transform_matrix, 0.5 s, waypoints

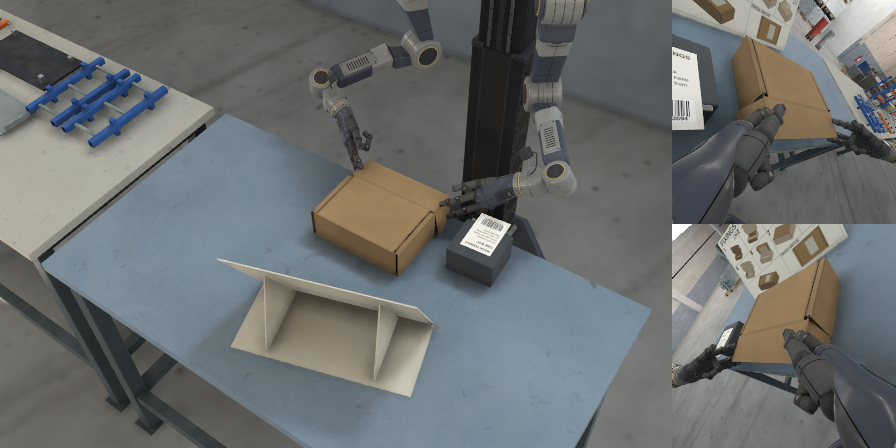R 330 -121 942, -32 91 -25, 92 23 -32, 0, tips 56 103 74, 32 143 97, 6 36 72, -18 146 96, -39 121 88. L 331 135 942, -33 -91 -26, -92 24 32, 0, tips 57 -103 74, 30 -144 96, 6 -36 73, -17 -145 97, -40 -123 86. Base. Camera 1564 762 2284, -51 -44 -74, -59 80 -7
right matrix: 0.231 0.919 -0.320 0.330 0.335 0.233 0.913 -0.121 0.913 -0.318 -0.254 0.942; gripper: 0.000; thumb: 0.056 0.103 0.074; index: 0.032 0.143 0.097; middle: 0.006 0.036 0.072; ring: -0.018 0.146 0.096; little: -0.039 0.121 0.088
left matrix: 0.226 -0.918 -0.325 0.331 -0.341 0.238 -0.909 0.135 0.913 0.316 -0.259 0.942; gripper: 0.000; thumb: 0.057 -0.103 0.074; index: 0.030 -0.144 0.096; middle: 0.006 -0.036 0.073; ring: -0.017 -0.145 0.097; little: -0.040 -0.123 0.086
base: 0.000 0.000 0.000

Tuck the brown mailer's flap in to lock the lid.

right matrix: 0.249 0.909 -0.335 0.330 0.337 0.243 0.910 -0.106 0.908 -0.339 -0.246 0.938; thumb: 0.056 0.103 0.075; index: 0.026 0.142 0.098; ring: -0.017 0.145 0.098; little: -0.039 0.122 0.087
left matrix: 0.238 -0.909 -0.341 0.331 -0.343 0.250 -0.905 0.120 0.909 0.332 -0.252 0.939; thumb: 0.058 -0.103 0.074; index: 0.027 -0.142 0.099; ring: -0.018 -0.145 0.098; little: -0.040 -0.122 0.086
